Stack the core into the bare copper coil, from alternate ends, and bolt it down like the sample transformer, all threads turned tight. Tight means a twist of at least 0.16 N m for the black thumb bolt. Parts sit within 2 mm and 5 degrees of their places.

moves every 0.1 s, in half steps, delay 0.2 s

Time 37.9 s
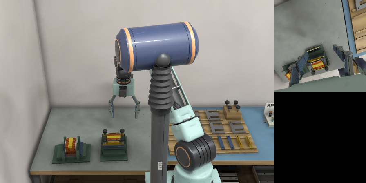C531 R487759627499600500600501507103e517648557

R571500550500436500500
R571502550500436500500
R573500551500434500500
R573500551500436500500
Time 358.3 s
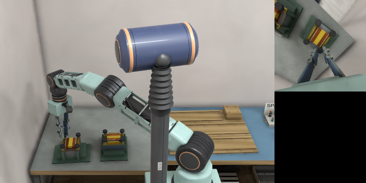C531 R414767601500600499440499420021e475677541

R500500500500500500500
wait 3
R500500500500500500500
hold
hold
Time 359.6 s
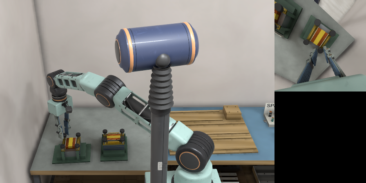C531 R414767601500600499440499420029e475677541

R500500500502448501500
R501500503502408501500
R501500503500394500500
R501500503500390500500
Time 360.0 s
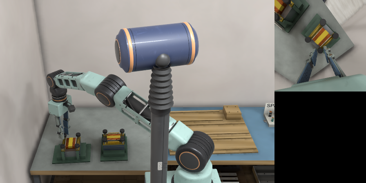C531 R414767601500600500473500404029e476676542

R500500500499388502500
R500500500499390502500
R500500500500392500500
R500500500500390500500
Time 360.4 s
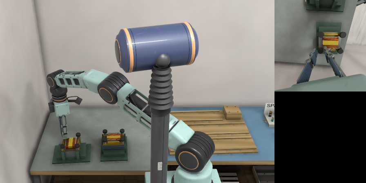C531 R414767601499600500554500416029e479675545

R501500498500390500500
R500500500500390500500
R500500500500390500500
R500500500498390499500
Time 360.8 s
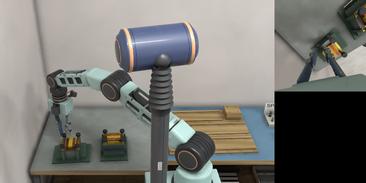C531 R414767601500600500599500483029e481675548

R500500500497390501500
R500500500499390502500
R501500498500392500500
R501500498500390500500
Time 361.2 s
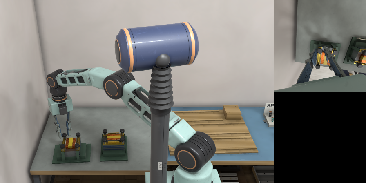C531 R415767601500600500579500562029e484675552

R500502500499390502500
R499500502499390502500
R500500500500390500500
R500500500500392500500
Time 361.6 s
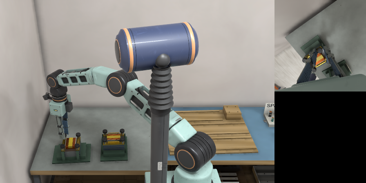C531 R415767601500600500506500600029e486676555

R500500500499390502500
R500500500499388502500
R501500498500390500500
R498500499500390500500
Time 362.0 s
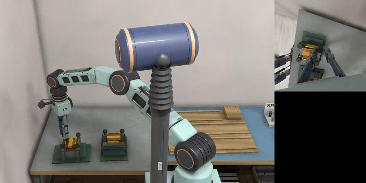C531 R415767601500600500430500572029e488677558

R500500500499390502500
R500500500499390502500
R500500500499390502500
R498500499499390502500
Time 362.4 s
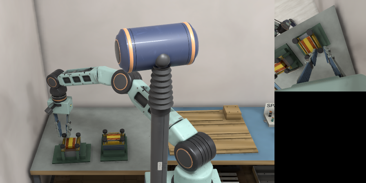C531 R415767601500600500400500496029e490679561

R500500500502392501500
R500500500502400501483
R500500500500442500500
R500500500500482500500
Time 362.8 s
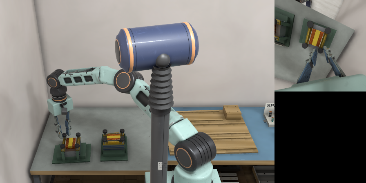C531 R414767601500600500434500425026e491680563

R500500500
hold
hold
R500500500500544500500
R500500500498588499500
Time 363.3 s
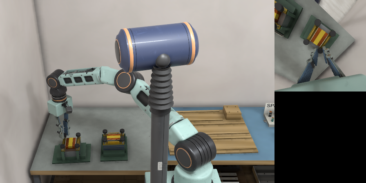C531 R414767601500600500440500420021e492680563

R501500503498602499500
R501500503500602500500
R501502503501602498500
R501502503501602498500
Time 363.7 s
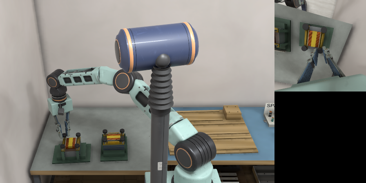C531 R414767601500600499405499470021e490679561

R501502503501602498500
R502502501501604496500
R504502501501604496500
R504502501501604498500
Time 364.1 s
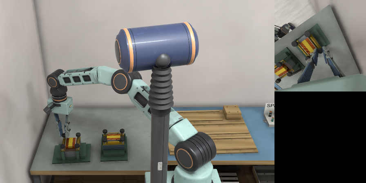C531 R414767601499600499411499545021e488677559

R504502501499604497500
R504502501499602497500
R504500501499602497500
R504500501499604497500
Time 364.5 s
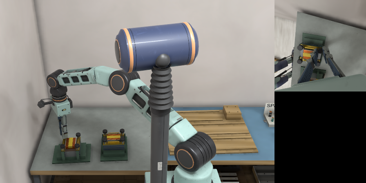C531 R414767601499600500469500595021e486676556

R504500501499604497500
R504500501499604497500
R504500500499602497500
R504500500501604498500
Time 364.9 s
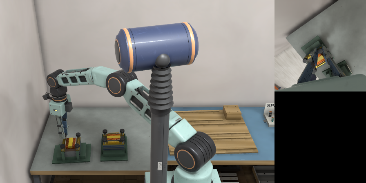C531 R414767601499600500546501589021e484675553

R504500500501604498500
R504500500499604497500
R504500500499602497500
R503500499499604497500
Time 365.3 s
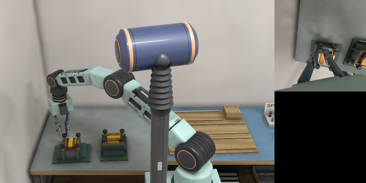C531 R414767601499600500595501531021e482675550

R503500499501602496500
R502500501501604496500
R502500501499604497500
R502500501498604499500
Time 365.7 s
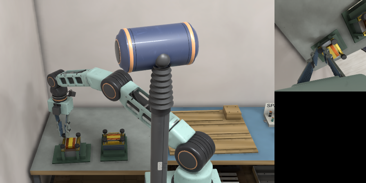C531 R414767601499600500589501455021e480675547

R502500501501602498500
R502500501501604498500
R501500503501602498500
R501500503501600498500
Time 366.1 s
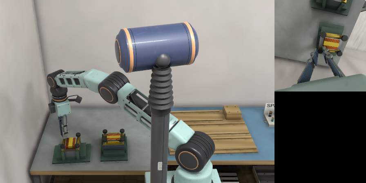C531 R414767601500600500531500405021e478676544

R499500502501576498500
R502500501500462500500
hold
hold
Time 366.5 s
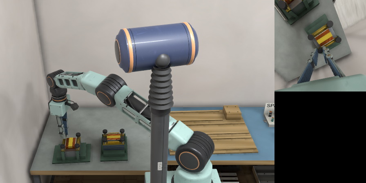C531 R414767601500600499477499403021e477677543

hold
hold
R502500501500498500514
hold
R500500500
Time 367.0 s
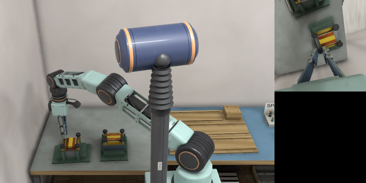C531 R414767601500600499500499400020e477676543

hold
R498492499500478500500
R500478500500438500500
R502470501499412502500
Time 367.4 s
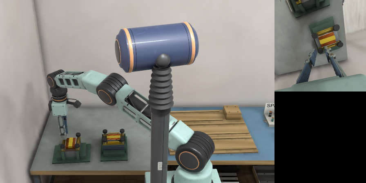C531 R415767601500600499503499400035e477676544

R506474500499402502500
R515486501500400500500
R525494503500402500500
R533500504500402500500
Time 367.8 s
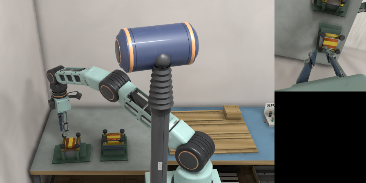C531 R416762601500600500564500423035e481672546

R540500506500402500500
R541500505500402500500
R541500505499402502500
R533500502499402502500
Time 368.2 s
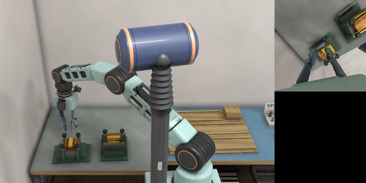C531 R423761602500600500599500488035e488665548

R525500503500402500500
R515500501501424498500
R506500502500464500500
R500500500
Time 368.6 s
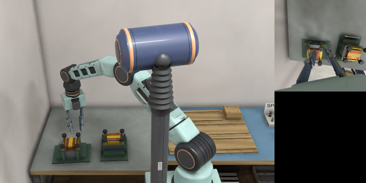C531 R430761603499600500583500556035e494661551

R500500500498500499500
hold
R500500500500500500500
R500506500500500500497
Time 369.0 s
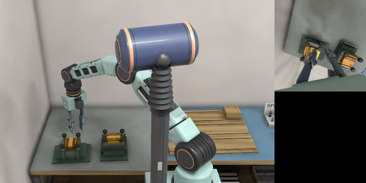C531 R430761603500600500577501564035e494661552

R501516498
R501526498500500500495
R501526498
R501520498501500498483
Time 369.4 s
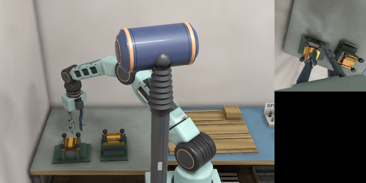C531 R430764603500600499577501564030e494662552

hold
hold
hold
hold
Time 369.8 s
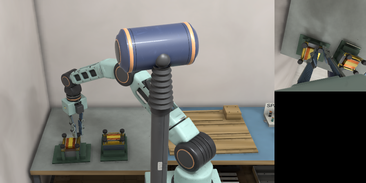C531 R430767602500600500577500564021e493663552

hold
R500500500500524500500
R500500500500544500500
R500500500502532501500
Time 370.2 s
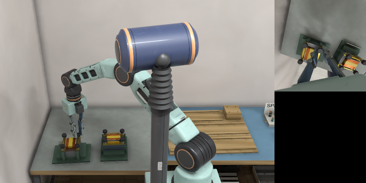C531 R430767602500600500581500558021e493663552

hold
R500500500500502500500
hold
R500500500500504500500
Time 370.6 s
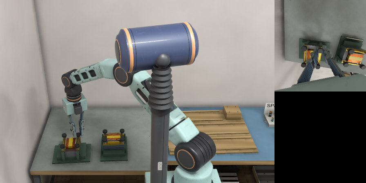C531 R430767602500600500589500547021e492662551

R500500500500524500500
R500500500500542500500
R500500500500530500500
R500500500500512500500
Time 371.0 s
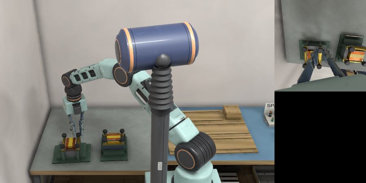C531 R430767602500600500595500531021e491662550

hold
hold
R500500500500524500500
R500500500500542500500
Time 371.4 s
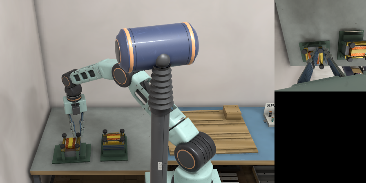C531 R430767602500600500596500527021e491662550

R500500500500532500500
hold
hold
R500500500500526500500
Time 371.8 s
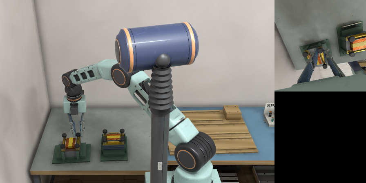C531 R430767602500600500600500507021e490662549

R500500500500544500500
R500500500501532498500
hold
R500500500500502500500
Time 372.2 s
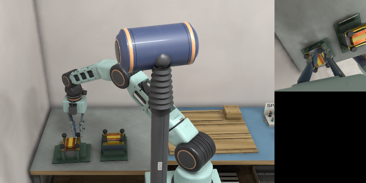C531 R430767602500600500599500486021e489662548

hold
R500500500500502500500
R500500500500512500500
R500500500500522500500
R500500500500528500500
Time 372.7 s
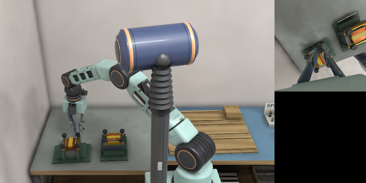C531 R430767602500600500598500482021e489663547

R500500500500528500500
R500500500500528500500
R500500500500526500500
R500500500500518500500
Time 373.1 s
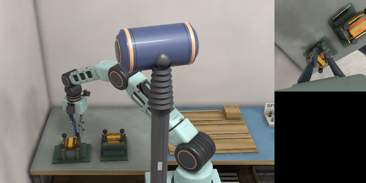C531 R430767602500600500593500462021e488663546

R500500500500492500500
hold
hold
hold
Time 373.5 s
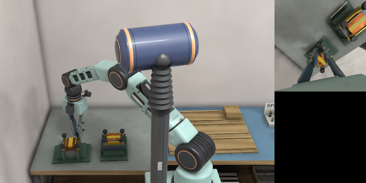C531 R430767602500600500592500461021e488663546

hold
R500500500500500500513
hold
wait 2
R500494500500488500500
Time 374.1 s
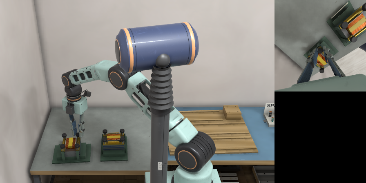C531 R430767602500600500592500461033e488663546

R500478500500466500500
R499470497500452500500
R496474494500448500500
R487484482500446500500
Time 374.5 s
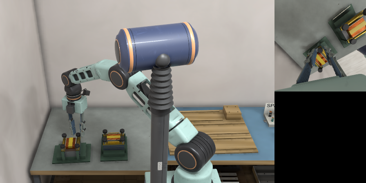C531 R430764602500600500597500477034e490661547

R478494468500446500500
R470500455500446500500
R465500446500446500500
R462500443500446500500
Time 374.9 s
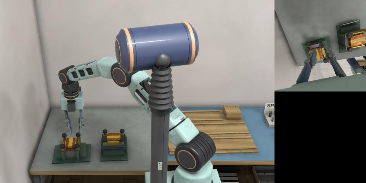C531 R427761597500600500598500518034e490660545

R463500444498446499500
R469502452498448499500
R477500466499448502500
R486500480499456502500
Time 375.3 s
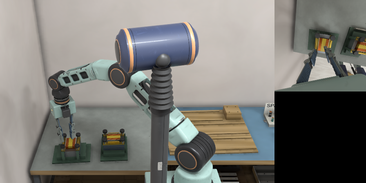C531 R418761585500600500582500557034e488660543

R496500492500478500500
hold
hold
hold
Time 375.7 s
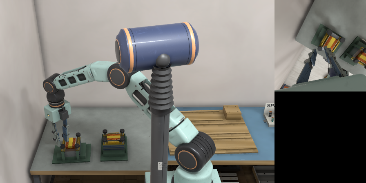C531 R416761581500600500565500576034e488660542

R498512499500500500497
R498524499500500500495
R498528499
R500522500500502500484
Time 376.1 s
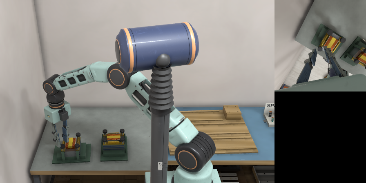C531 R416764581500600500566500576029e487661543

R500512500
hold
R500504500
hold
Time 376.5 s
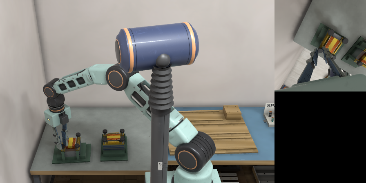C531 R416766581500600500566500575021e486662543

hold
R500504500500528500500
R500504500500558500500
R500504500500570500500
R500500500500492500500
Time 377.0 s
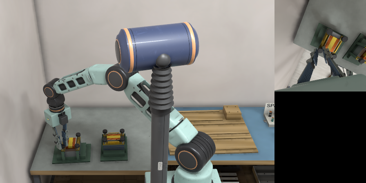C531 R415766581500600500580500560021e486662542

hold
hold
hold
hold
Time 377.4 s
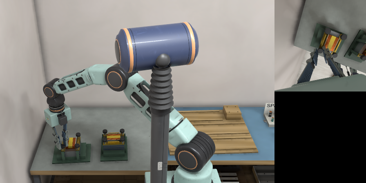C531 R415766581500600500578500563021e486662542

R500500500500500500513
hold
hold
hold
R500498500
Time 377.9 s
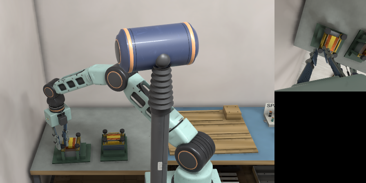C531 R415766581500600500578500563034e486662542

R500488500500498500500
R500476500500496500500
R502474501500496500500
R508480501500496500500
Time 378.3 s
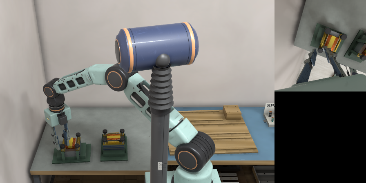C531 R415765581500600500577500564034e486661542

R520490503500494500500
R531496503
R537498503500496500500
R542500503498496499500
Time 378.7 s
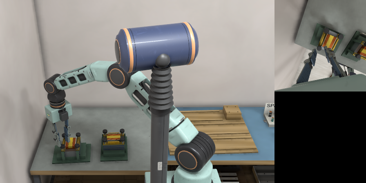C531 R419761582500600501575500567034e490657542

R543500505498496499500
R541500505500496500500
R531500503500496500500
R521500501500496500500
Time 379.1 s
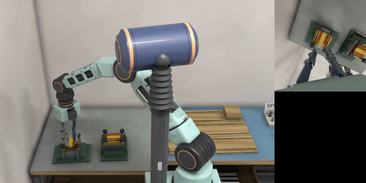C531 R428761583500600500573500569034e495651542

R510500502
R502498501499498497500
R500500500
R500502500500500500500
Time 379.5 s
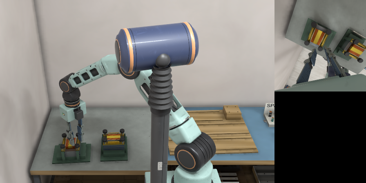C531 R432761583500600500571500571034e497650542

hold
hold
R500512500500500500497
R500524500500500500495
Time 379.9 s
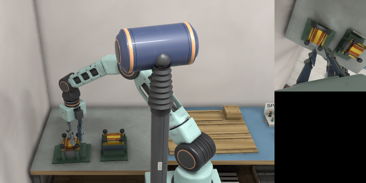C531 R432761583500600500571500571034e497650542

R501528498
R501524498500500500484
R498514499
hold
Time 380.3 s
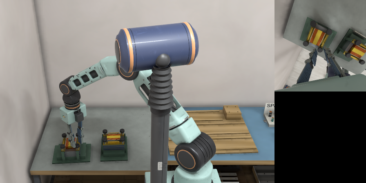C531 R432766583500600500571500571027e496652543

hold
hold
hold
R500504500500528500500
R499504502500558500500
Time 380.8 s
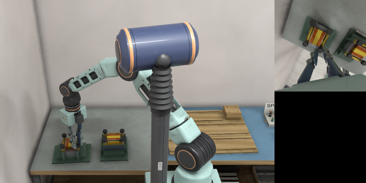C531 R432767583500600500571500571021e495652543

R500502500501570498500
R500500500500482500500
hold
hold
